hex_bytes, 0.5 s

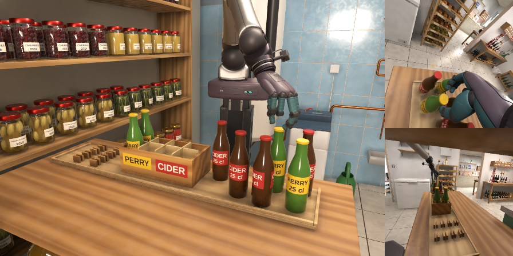R 236 197 723, 0 100 0, 48 0 -88, 40, tips 15 19 124, 24 74 125, 6 74 125, -10 40 66, -21 39 60. Camera 410, 0 28 96, 100 0 0

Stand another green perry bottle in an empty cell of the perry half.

7FE8018FF800800800AF68028477FB8007C88007F67B9804800800800800800800
